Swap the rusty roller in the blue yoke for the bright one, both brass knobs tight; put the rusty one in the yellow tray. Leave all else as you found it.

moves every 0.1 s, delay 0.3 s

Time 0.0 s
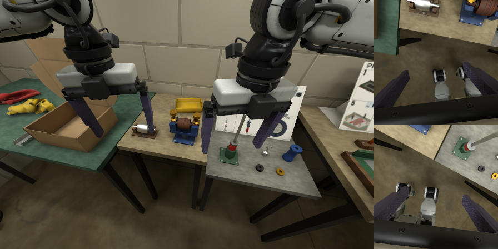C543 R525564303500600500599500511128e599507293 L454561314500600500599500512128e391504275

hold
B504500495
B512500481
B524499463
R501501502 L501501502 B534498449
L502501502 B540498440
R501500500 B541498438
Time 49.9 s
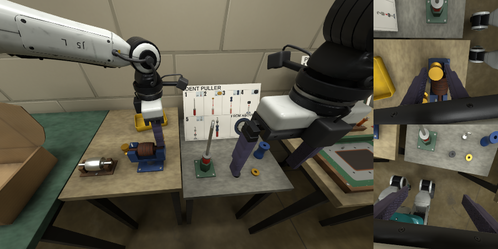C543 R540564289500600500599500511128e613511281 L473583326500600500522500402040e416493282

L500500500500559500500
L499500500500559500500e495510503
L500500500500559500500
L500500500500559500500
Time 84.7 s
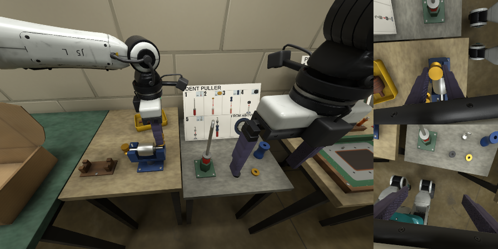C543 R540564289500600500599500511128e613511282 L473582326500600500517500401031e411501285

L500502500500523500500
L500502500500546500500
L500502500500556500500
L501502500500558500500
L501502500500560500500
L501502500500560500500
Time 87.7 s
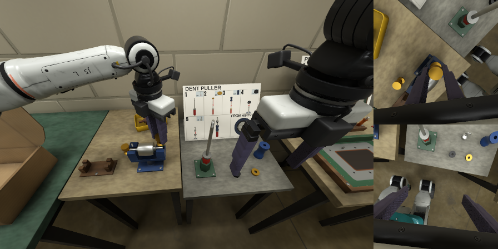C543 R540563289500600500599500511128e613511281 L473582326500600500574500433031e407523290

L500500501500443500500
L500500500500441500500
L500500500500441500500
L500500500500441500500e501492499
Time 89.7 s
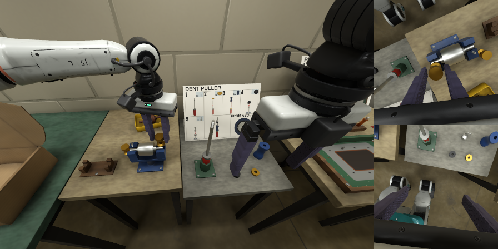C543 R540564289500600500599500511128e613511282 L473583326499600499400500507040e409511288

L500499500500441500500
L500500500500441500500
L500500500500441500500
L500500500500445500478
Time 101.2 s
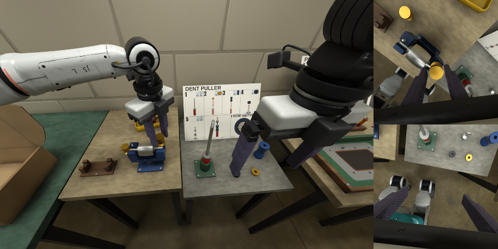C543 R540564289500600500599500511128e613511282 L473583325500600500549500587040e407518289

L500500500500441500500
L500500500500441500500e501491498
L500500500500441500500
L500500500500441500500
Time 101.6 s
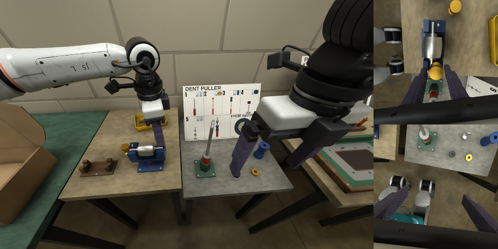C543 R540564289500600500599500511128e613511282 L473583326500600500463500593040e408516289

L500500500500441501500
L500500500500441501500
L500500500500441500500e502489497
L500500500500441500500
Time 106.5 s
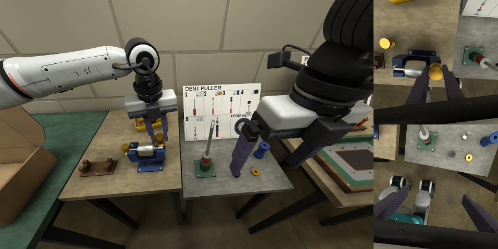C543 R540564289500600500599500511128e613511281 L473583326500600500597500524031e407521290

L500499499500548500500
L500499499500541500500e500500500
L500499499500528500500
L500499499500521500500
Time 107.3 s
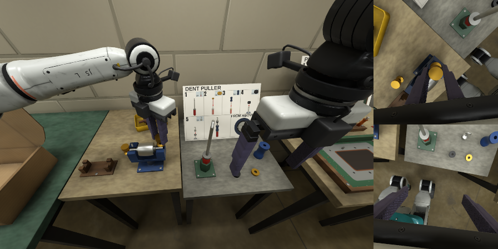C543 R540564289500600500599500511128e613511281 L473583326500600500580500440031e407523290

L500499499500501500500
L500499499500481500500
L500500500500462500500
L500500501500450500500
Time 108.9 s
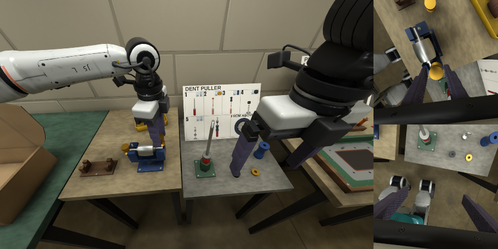C543 R540564289500600500599500511128e613511282 L473583325500600499505501600040e408518289

L500500500500491500500
hold
L500500500500500500500
hold
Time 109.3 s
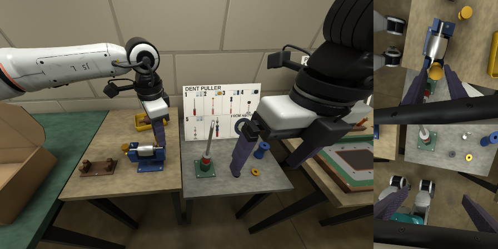C543 R540564289500600500599500511128e613511282 L473583326500600499454501589040e408516289

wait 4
L501500499
hold
hold
L501500499500522500500
L501500499500545500500
L501500499500554500500e499503500
L501500499500554500500
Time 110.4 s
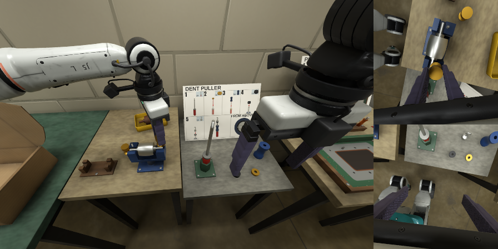C543 R540564289500600500599500511128e613511281 L473583326500600499456500590031e408516289

L501500499500554500500
L501500499500555499500
L501500499500555499500
L501500499500554499500
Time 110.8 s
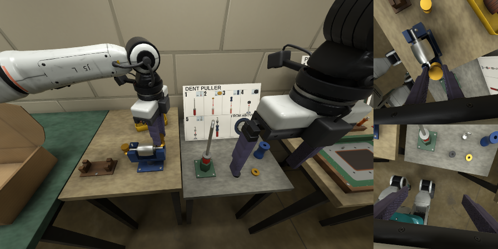C543 R540564289500600500599500511128e613511281 L473583326499600500532500595031e408518289

L501500499500554499500
L501500499500554499500e499502500
L501500499500551499500
L501500499500547499500
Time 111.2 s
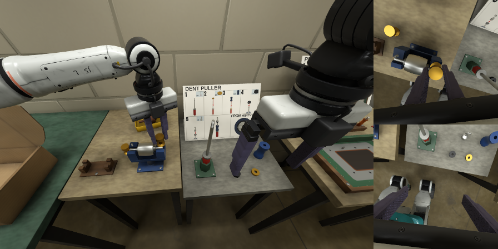C543 R540564289500600500599500511128e613511281 L473583326499600500591500542031e408520290

L501500499500543499500
L501500500500538500500
L501500500500530500500
L501500500500524500500
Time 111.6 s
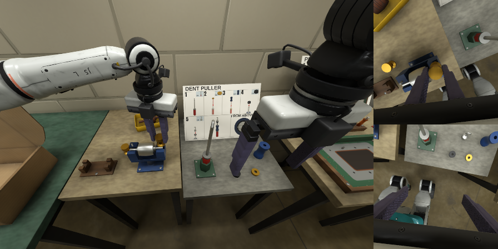C543 R540564289500600500599500511128e613511282 L473583325500600500596500472032e407522290

L501500500500514500500
hold
hold
L501500499500510500500
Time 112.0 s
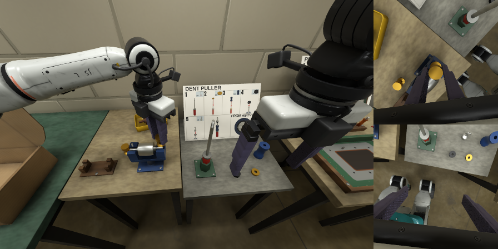C543 R540564289500600500599500511128e613511282 L473583326500600500577500437032e407523290

L501500499500518500500
L501500499500514500500
hold
hold
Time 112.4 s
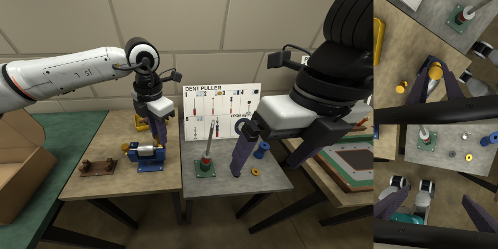C543 R540564289500600500599500511128e613511281 L473583326500600500571500429032e407523290

L502500500500502499519
hold
hold
hold
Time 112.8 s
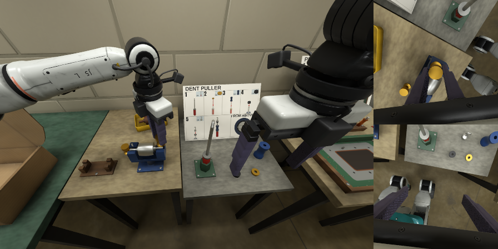C543 R540564289500600500599500511128e613511281 L473583326500600500565500424031e407523290

hold
L499500500
L499498500
L500488500
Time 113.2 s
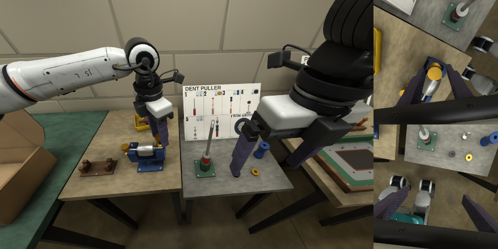C543 R540564289500600500599500511128e613511282 L473583325500600500564500423050e407523290

L498476501500498500506
L487473503500488500500
L472476506500475501500
L456484509499460500500e475488485
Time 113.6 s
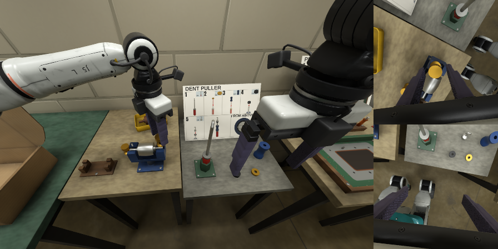C543 R540564289500600500599500511128e613511281 L473579326501600500564500423050e407523290

L445493512500448500500
L441507512500443500500
L444521511499442500500
L454535509499442500500
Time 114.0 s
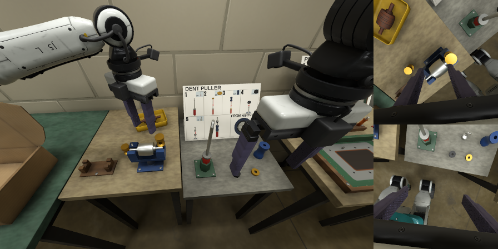C543 R540564289500600500599500511128e613511281 L459570329500600500592500460056e401517286

L466544508500442501500
L479544505500442501500
L489538502500444501500
L496528500500454500500e497507498
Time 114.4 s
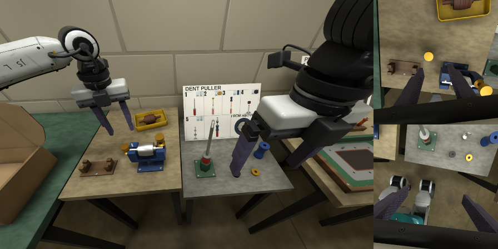C543 R540564289500600500599500511128e613511281 L437581333501600499589500545056e388521278

L499518500500467500500
L499508500501482500500
L500503500
hold
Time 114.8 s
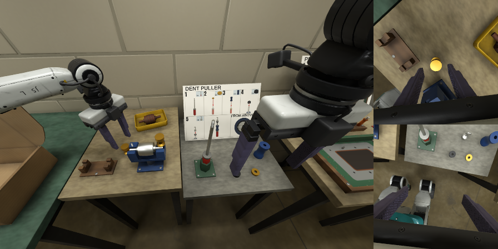C543 R540563289500600500599500511128e613511281 L432596334500600499534501594056e385527276

hold
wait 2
L500500501
hold
hold
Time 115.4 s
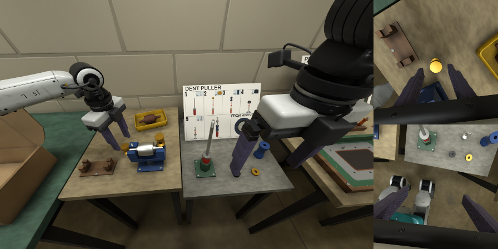C543 R540563289500600500599500511128e613511282 L432597334500600500525500597056e384527276

hold
L500508500499500500492
L500516500
L500520500
L500518500
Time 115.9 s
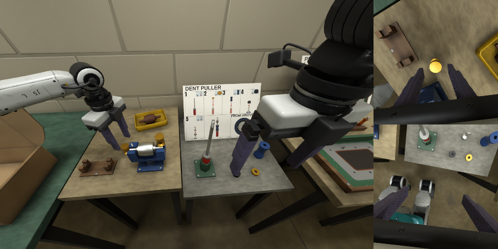C543 R540563289500600500599500511128e613511282 L432597334500600500525500597056e385527276

L500514500
L500510500
L500506500
L500502500501500500470
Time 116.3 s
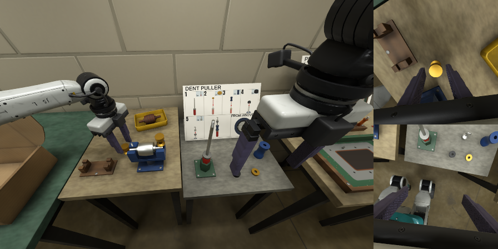C543 R540563289500600500599500511128e613511281 L432605334500600499525501597048e385531277

hold
hold
hold
hold
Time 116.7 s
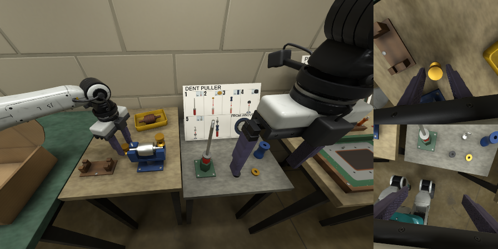C543 R540563289500600500599500511128e613511281 L432608334500600500525500597048e385532277

hold
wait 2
L500489500500476501500
L500476500500452501500
L503462499500443500500
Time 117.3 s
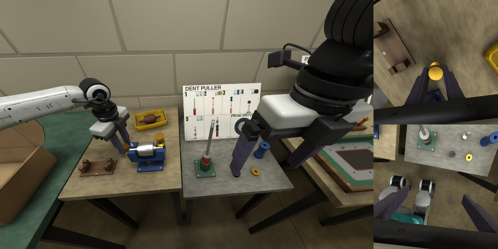C543 R540563289500600500599500511128e613511281 L432608334500600500525500597031e385532276

L505452497500441499500
L510445493500441500500e503472499
L516445489499441500500e507469501
L523454485499442500500
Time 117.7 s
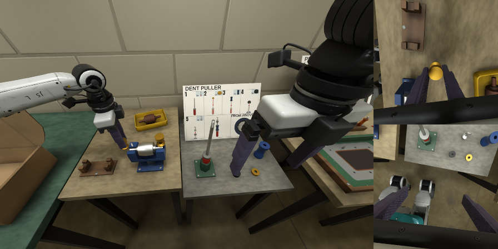C543 R540563289500600500599500511128e613511281 L433596334500600500458500591031e385528276

L526467482500443500500
L524486483500443501500
L520504487499445500500
L512513493499464500500
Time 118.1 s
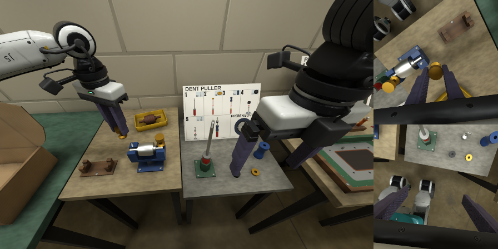C543 R540564289500600500599500511128e613511282 L441575329500600500403500526031e387517276

L504514497
L501509499500498499500
hold
hold
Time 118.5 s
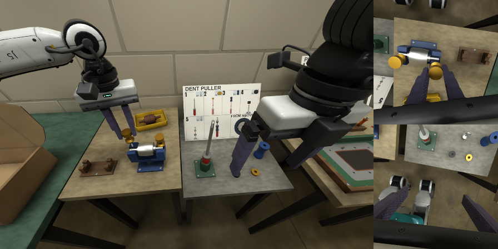C543 R540564289500600500599500511128e613511281 L448576324499600499407499463031e390514277

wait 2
L499501500
L499503501
L499505501
L500505500
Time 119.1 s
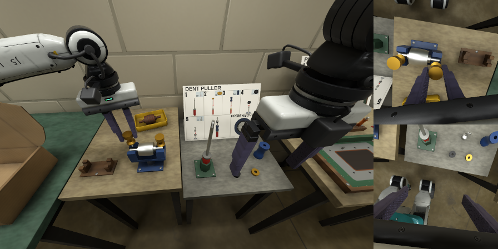C543 R540564289500600500599500511128e613511282 L448578324500600499407500463031e389515277

L500504500
L500504500
L500505500e500497499
L500507500e501498500
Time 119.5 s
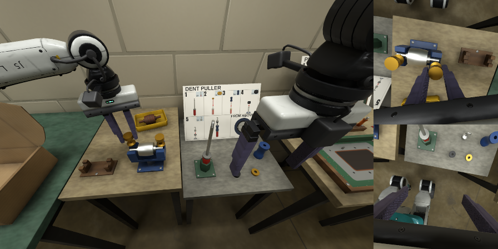C543 R540564289500600500599500511128e613511281 L447580324500600500407500463031e389516277

L500504500e500501500
L500503500
hold
hold
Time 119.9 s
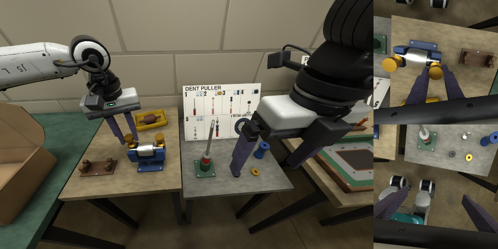C543 R540564289500600500599500511128e613511281 L447582324500600499407500463031e389516277

L500501501501519500500
L501501501501540500500
L501501501501552500500
L501501501500557500500
L501501501500559500500
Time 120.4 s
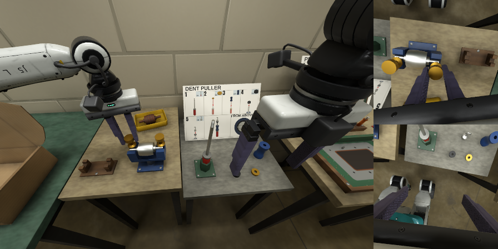C543 R540563289500600500599500511128e613511282 L447582324500600499404500474031e389516278

L501501501500560500500e500503501
L501501501500560499500
L501501500500557499500
L501501500500543500500
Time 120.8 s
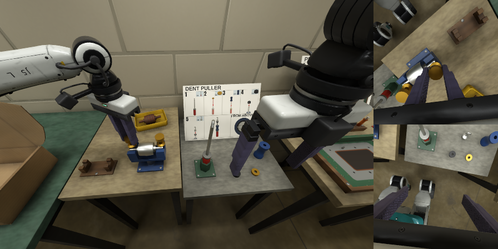C543 R540563289500600500599500511128e613511282 L448582324499600499415500553031e389519278

L501501500500528499500
L501501500500521499500
L501501500500520500500
L501501500500520500500
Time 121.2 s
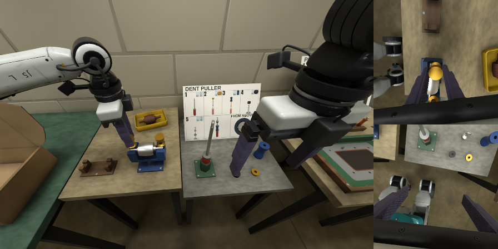C543 R540564289500600500599500511128e613511282 L448582324499600500477500597031e389521279

L501501500500520500500
L501501500500520500500
L501501500500520500500
L501501500500520500500e499499499
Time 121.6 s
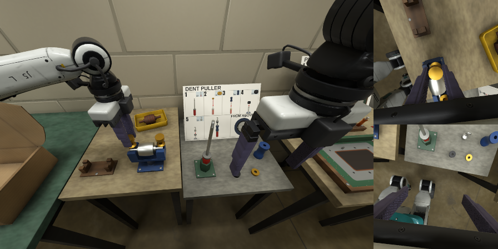C543 R540564289500600500599500511128e613511282 L448582324499600500508500600031e388522279

L501501500500519500500
L501501500500519500500
L501501500500522500500
L501501500500536500500
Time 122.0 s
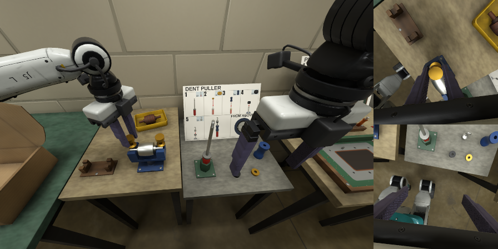C543 R540564289500600500599500511128e613511282 L448582324500600500537500593031e388522278

L501501499500551500500
L501501499500558500500
L500501499499559500500e501502501
L500501499500560500500
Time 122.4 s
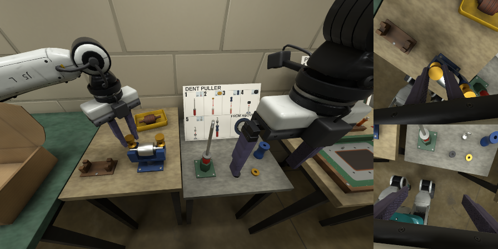C543 R540564289500600500599500511128e613511282 L448582324500600500570500571031e388523279

L500500499500559500500
L500500500500554500500
L500501500500547500510
L500501500500529501509
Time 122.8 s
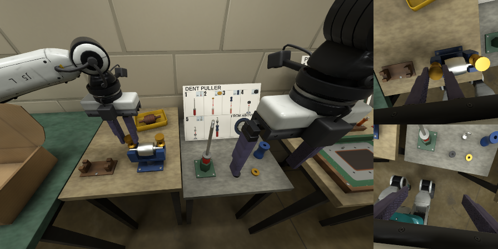C543 R540563289500600500599500511128e613511282 L447582324500600501600500491031e388524278

hold
L500501500500501500500
L500500500500500500500
hold
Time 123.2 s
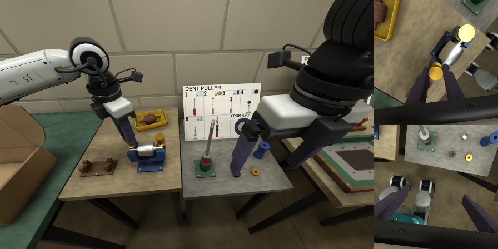C543 R540563289500600500599500511128e613511282 L447582324500600500573500432031e388526279

L500500500500496500500
L500500500500475500500e501495500
L500500500500453500500
L500499500500443500500
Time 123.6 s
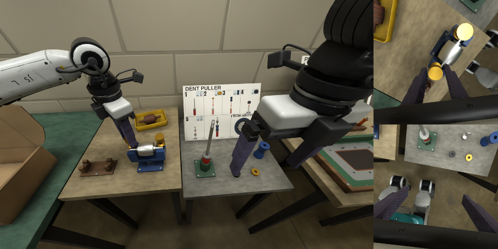C543 R540563289500600500599500511128e613511282 L447582324500600500573500432040e388526279

L500500500500441500500
L500500500500441500500
L500500500500441500500e499496499
L500500500500441500500
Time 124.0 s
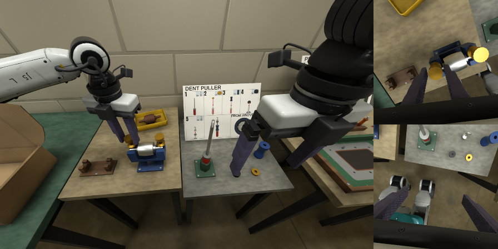C543 R540563289500600500599500511128e613511282 L447582324500600500600500494040e388524279

L500500500500441500500
L500500500500441500500e500495499
L500499500500441500500
L500499500500441500500
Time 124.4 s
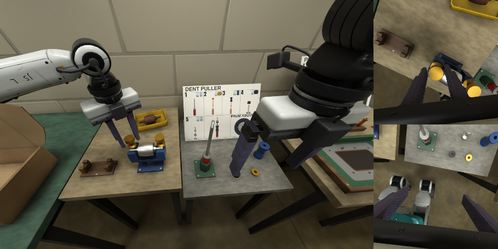C543 R540564289500600500599500511128e613511282 L447583324500600500568500573040e388523279

L500500500500443500500
L500500501501457500500
L501500501501472500500
L500500500500479500500e500496499
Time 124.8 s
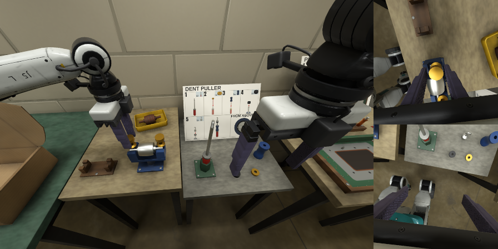C543 R540564289500600500599500511128e613511282 L447583324500600500486500599040e388521278

L500500500500481499500
L500500500500481500500
L500500500500478500500
L500500500500464500500
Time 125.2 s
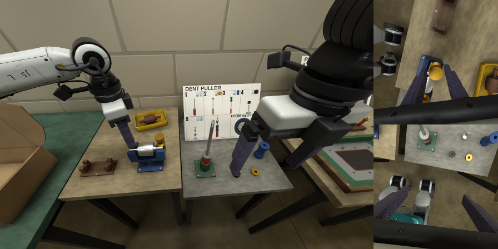C543 R540564289500600500599500511128e613511281 L448582324500600500445500584040e388520278

L500500500500450500500
L500500500500443500500e501493499
L500500500500441500500
L500500500500441500500
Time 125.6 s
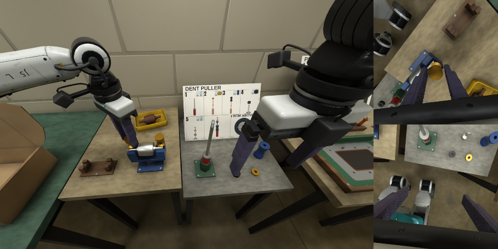C543 R540564289500600500599500511128e613511282 L447582324500600500414500550040e388519278

L500500500500444500500
L500500500500457500500
L500500500500472500500
L500500500500479500500
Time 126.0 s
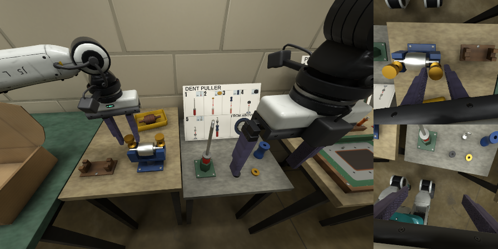C543 R540563289500600500599500511128e613511282 L448582324500600500406500466040e388517277

L500500500500481500500
L500500500500481501500
L500500500500478501500e502494500
L500499500500464500500
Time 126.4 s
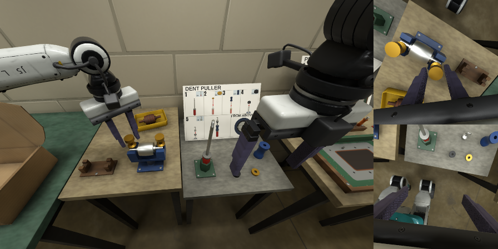C543 R540563289500600500599500511128e613511282 L448582324500600500429500429040e388516277

L500499500500450500500
L500500500500443500500
L500500500500445500478
L500500500500465500500
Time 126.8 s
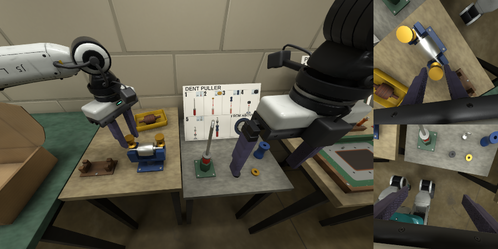C543 R540564289500600500599500511128e613511282 L448582324500600500468500405040e389514277

hold
L500500500500498500500
hold
hold
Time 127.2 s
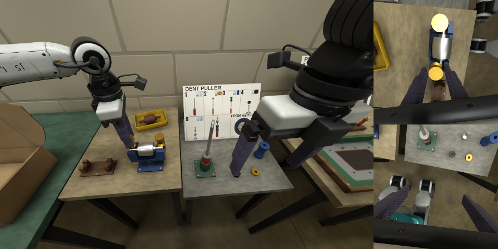C543 R540564289500600500599500511128e613511282 L448582324500600500531500405037e389513277

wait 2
L500500500500525500500e500499500
L500500500500550500500
L500500500500558500500
L500500500500559500500
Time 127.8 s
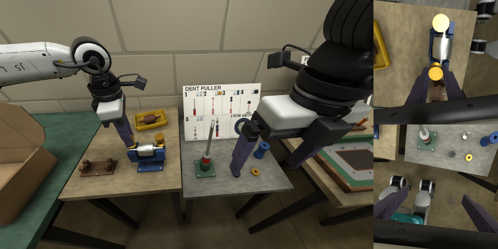C543 R540564289500600500599500511128e613511282 L448582324500600500527500404031e389513277

L500500500500559500500
L500500500500556500500
L500500501500543500500
L500500501500528500500
